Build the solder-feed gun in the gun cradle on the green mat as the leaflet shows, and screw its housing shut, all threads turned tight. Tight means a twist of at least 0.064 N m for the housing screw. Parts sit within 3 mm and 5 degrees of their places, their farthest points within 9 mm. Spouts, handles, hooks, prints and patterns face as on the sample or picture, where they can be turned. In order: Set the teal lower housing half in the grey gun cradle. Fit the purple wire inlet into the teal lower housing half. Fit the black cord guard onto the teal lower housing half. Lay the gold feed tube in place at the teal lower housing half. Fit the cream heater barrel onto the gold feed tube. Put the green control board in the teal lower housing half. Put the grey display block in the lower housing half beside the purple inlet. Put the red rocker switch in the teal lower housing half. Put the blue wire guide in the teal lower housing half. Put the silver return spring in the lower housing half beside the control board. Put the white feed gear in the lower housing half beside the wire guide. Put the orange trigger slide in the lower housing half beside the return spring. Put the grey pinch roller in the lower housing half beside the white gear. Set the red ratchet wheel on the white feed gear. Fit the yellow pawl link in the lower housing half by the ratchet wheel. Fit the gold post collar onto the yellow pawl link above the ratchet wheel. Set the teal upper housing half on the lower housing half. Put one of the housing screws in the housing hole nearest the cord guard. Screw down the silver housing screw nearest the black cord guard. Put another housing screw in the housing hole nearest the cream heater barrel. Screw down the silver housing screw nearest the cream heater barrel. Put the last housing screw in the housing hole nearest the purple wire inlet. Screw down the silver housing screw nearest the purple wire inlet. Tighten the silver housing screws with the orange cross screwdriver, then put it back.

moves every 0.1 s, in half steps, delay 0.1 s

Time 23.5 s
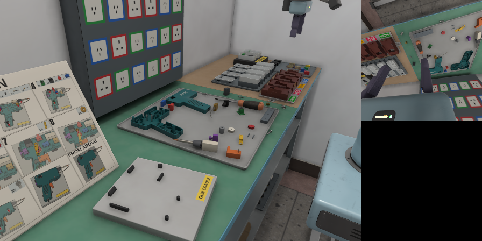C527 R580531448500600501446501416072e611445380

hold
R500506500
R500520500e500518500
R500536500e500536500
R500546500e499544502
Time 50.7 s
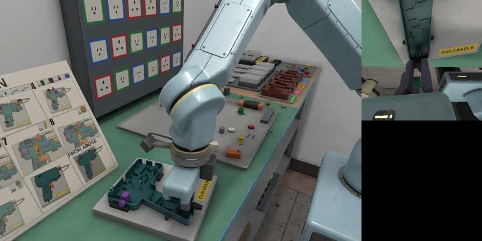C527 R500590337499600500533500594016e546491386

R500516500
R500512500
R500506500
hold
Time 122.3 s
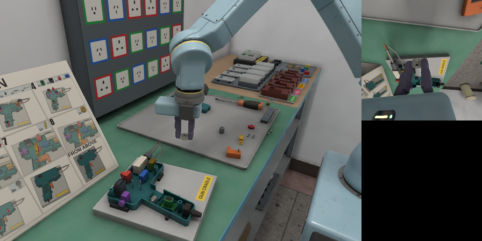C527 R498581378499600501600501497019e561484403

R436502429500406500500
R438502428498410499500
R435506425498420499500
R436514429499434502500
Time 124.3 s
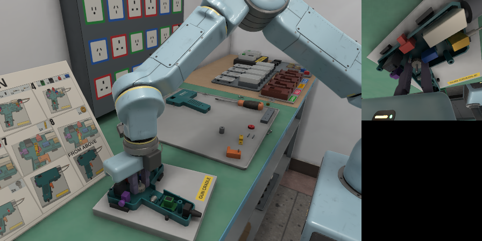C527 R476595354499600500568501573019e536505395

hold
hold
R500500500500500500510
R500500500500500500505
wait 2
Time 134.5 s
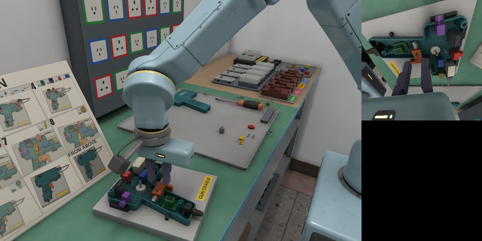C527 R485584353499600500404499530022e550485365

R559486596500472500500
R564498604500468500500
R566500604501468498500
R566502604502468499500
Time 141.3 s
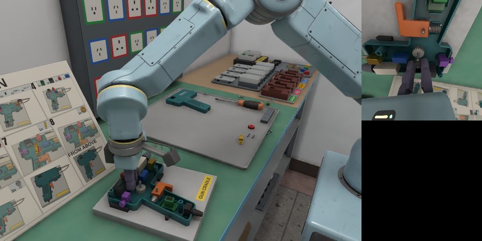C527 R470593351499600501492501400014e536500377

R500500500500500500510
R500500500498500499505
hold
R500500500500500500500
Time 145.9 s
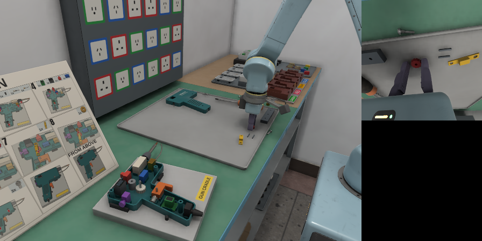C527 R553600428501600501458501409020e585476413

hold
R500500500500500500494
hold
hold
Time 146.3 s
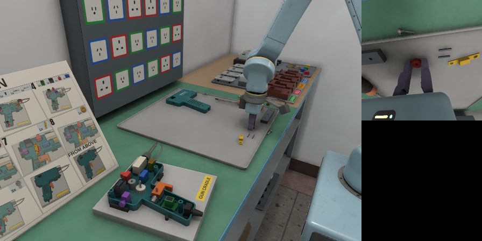C527 R553600428501600501458501409020e585476413

R500482500
R498460499
R490430491
R477416477500502500500
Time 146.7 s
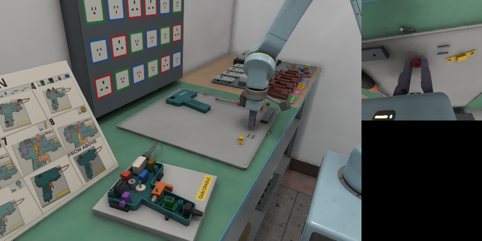C527 R552594428501600501458501409020e591472408

R451432452500506500500
R426462429500508500500
R414486419500508500500
R411496414499508502500
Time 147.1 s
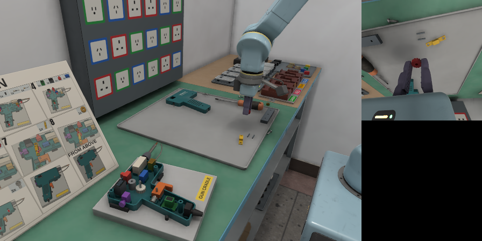C527 R540581416501600501454501411020e589468398

R411502414499508502500
R413502415500508500500e441518487
R412500417500508500500
R408500416498508499500
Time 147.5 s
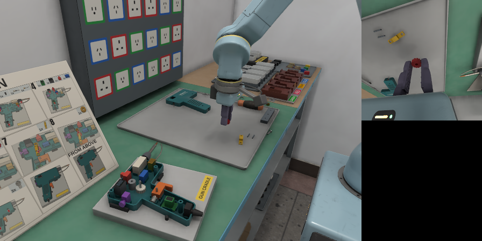C527 R521581397500600501448501414020e576472394

R413500415498508501500
R413502415499510502500
R411502414500510500500
R412500417500508500500
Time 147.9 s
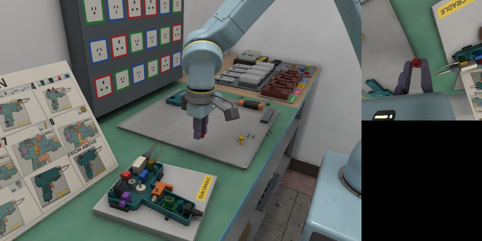C527 R502581378500600501443501418020e562478387

R413500415499508502500
R413502415499508502500
R416508420500506500500
R422516426500504500500
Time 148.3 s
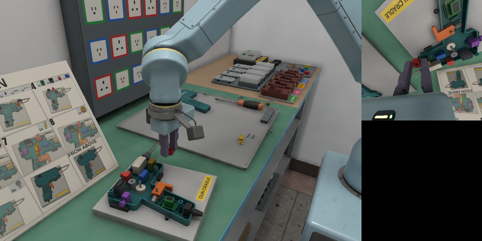C527 R482582358500600501437500422020e548487377

R444522446
R466526470
R487516488
hold
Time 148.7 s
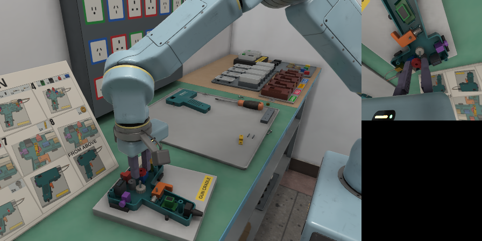C527 R473586350500600501437500423020e540494372

R502500501
hold
hold
hold
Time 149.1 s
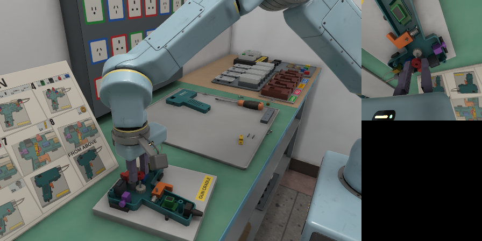C527 R473586350500600500437500423020e540494372

R501504498e498504508
R501510498
R500518500
R501522498
R501522498
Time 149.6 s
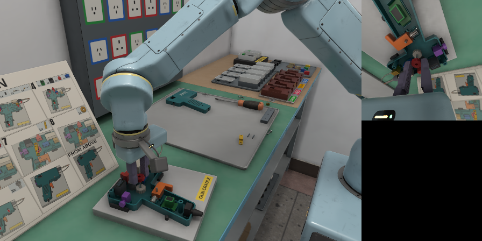C527 R473590349500600501437500423020e539496373

R500518500
R500514500
R500512500
hold
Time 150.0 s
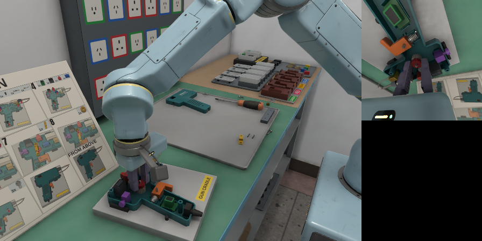C527 R473593349500600500437500423020e538498373

hold
hold
R500500500500500500510
R500500500500500500504
hold
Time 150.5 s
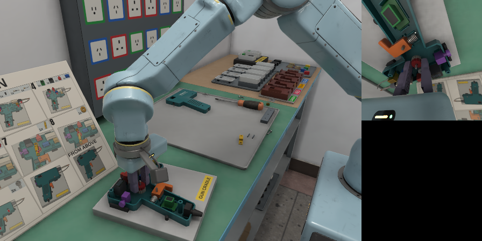C527 R473593349500600500437500423023e538498373

hold
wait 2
R498498499
R499494498
R501480498
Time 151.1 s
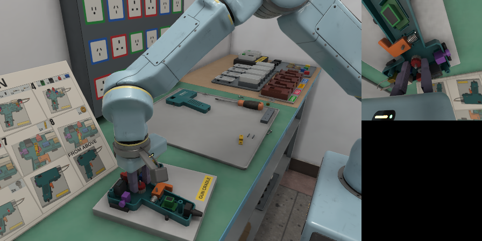C527 R473592349500600501437500423024e538498373

R505462505500502500500
R530450529500508500500
R558452555500516500500
R581468575500530500500
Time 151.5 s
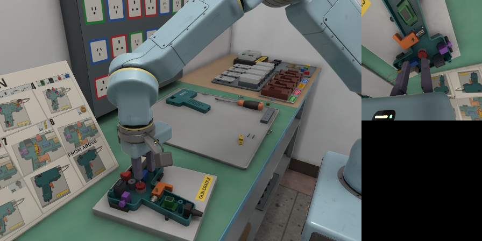C527 R480583355499600501432500427024e546489376

R590490584500544500500
R595500587500550500500
R595500587500550500500
R595500587500550500500
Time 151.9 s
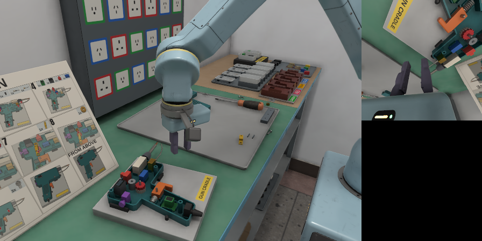C527 R502582376499600500409499458024e561478381

R593500587501550498500
R595500587501550498500e561470527
R593500587500550500500e557474526
R593502587500550500500
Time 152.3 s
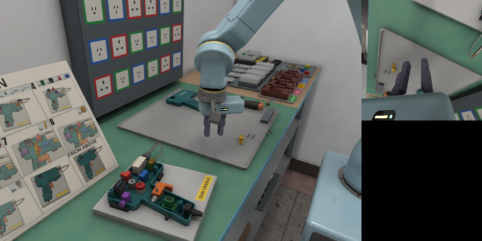C527 R519583393499600501401499490024e574471386

R593506585501548498500
R583530576501542498500
R568554564500534500500
R543558540500520500500
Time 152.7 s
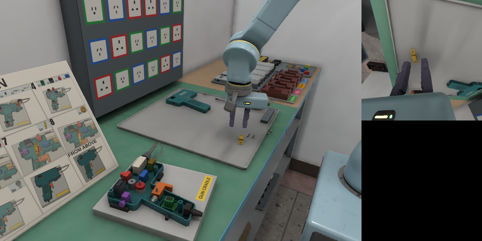C527 R538590410499600500403499523024e579470392

R522546520
R507526506
hold
hold
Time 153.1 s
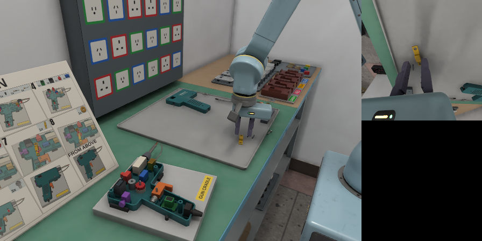C527 R540595412499600501403499524024e575473396

hold
R500510500
R500518500
R502522501
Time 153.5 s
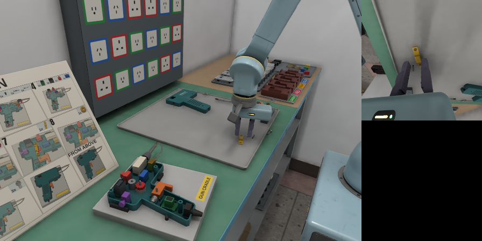C527 R540598412500600501403499524024e574474397

R504518499
R502512499
hold
hold
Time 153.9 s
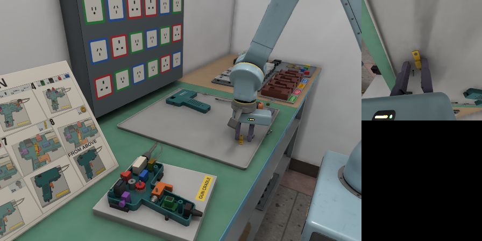C527 R540600412500600501403499524024e572475398

R500498500500500500484
hold
R500500500
hold
hold
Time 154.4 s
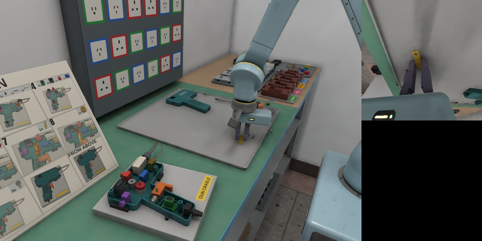C527 R540600412500600501403499524011e572475397

hold
R500500500500500500497
R500500500500500500497
R500500500500500500497
R500500500500500500497
R500500500500500500497
R500500500500500500497
R500500500500500500497
R500500500500500500497
R500500500500500500497
R500500500500500500497
R500498500500500500497
R500482500500500500497
R496460499500498500497
R489430489500486500500
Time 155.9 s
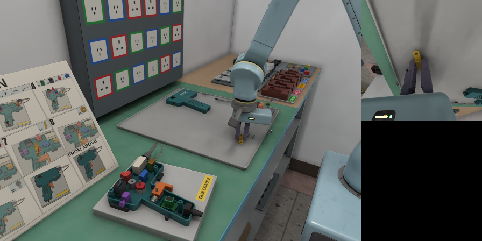C527 R540595412500600501403499523010e575473396

R474412474498474499500
R450430447500458500500
R425466424500448500497
R412488411500442500497
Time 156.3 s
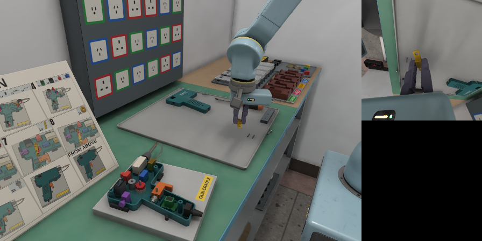C527 R530581401499600501400500495010e581468387

R412498411500444500500
R412502411498444499500e444524493
R411502408498442499500e442530493
R412500411500444500500e441532489
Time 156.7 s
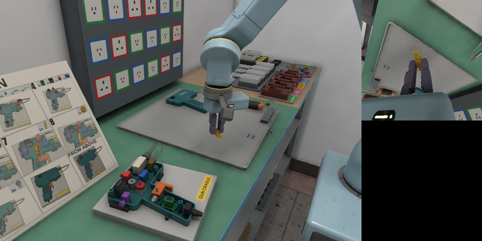C527 R513581384500600500409500459010e569473385

R411500408499442502500
R410500410499442502500
R412502411499444502500
R415508413500454500500
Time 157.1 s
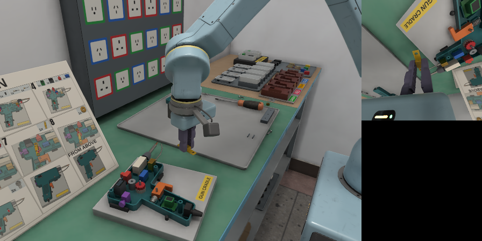C527 R494581364500600500435500424010e555482381

R423514422500466500500
R445522442499480502500
R468526465499492502500
R487516488
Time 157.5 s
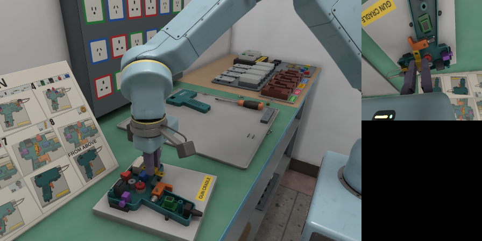C527 R480584349500600500453500412010e544491375

R494506498
R500500500500500500500
hold
R502502501
R502508501
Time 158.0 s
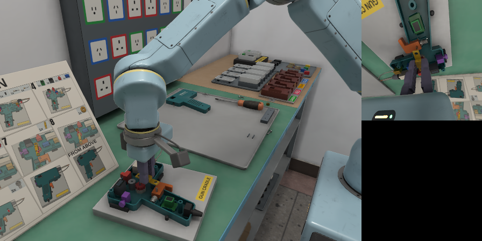C527 R479586348499600500453500412010e543492375

R501514498
R501518498
R500518500
R500516500
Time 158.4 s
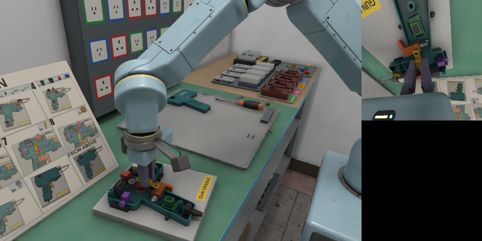C527 R479589348499600500453500412010e542493374

R500514500
hold
R500502500
hold
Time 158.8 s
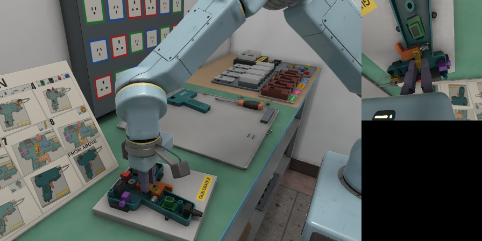C527 R479591348499600500453500412010e541494374

hold
R500500500500500500510
R500500500500500500507
hold
hold
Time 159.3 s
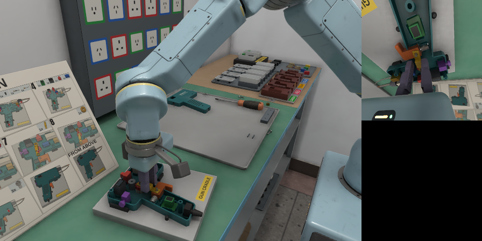C527 R479591348499600500453500412018e541494374

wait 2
R499500498
R497496495
R501478498
R508460510
R530458541500502500500
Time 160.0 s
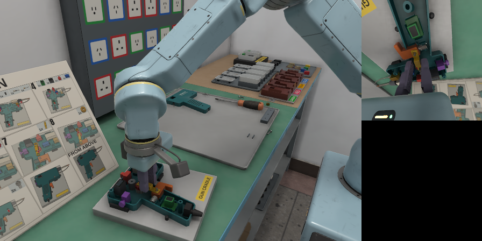C527 R479588347499600500453500412018e543491374

R557468573500502500508
R573482592500502500500e562452554
R578494597500504500500
R581500602
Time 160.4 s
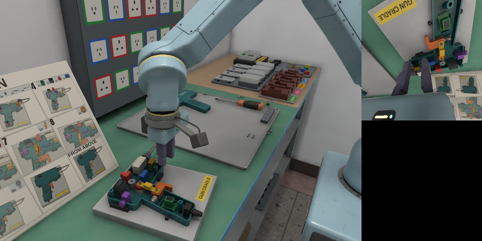C527 R491582363499600501452500412026e556482384

R583498603501504498500
R579498600501504498500
R579500600500504500500
R581500602500504500500
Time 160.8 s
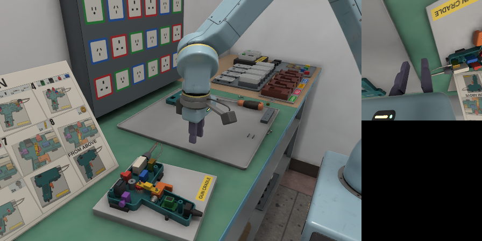C527 R511582389499600501449500414026e570475393

R579500600501506498500
R581500602
R581500600500504500500
R581500602500504500500e554492537
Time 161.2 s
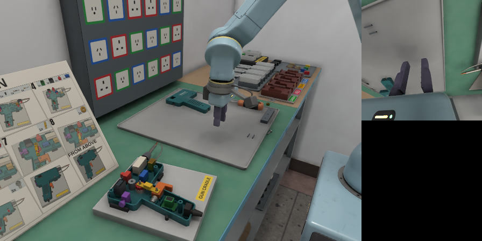C527 R528582411500600500446500416026e582471399

R579500600500506500500e552494537
R579500600e549498534
R581500602501504498500
R579500600501504498500
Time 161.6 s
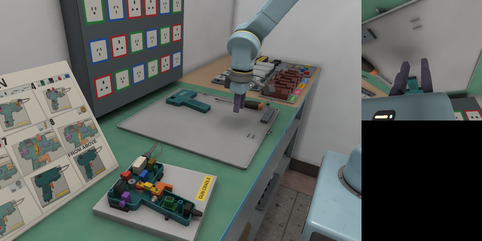C527 R545582433500600500444500417026e593470407

R581500602502506501500
R581500602
R581500602500504500500
R579500600501504498500
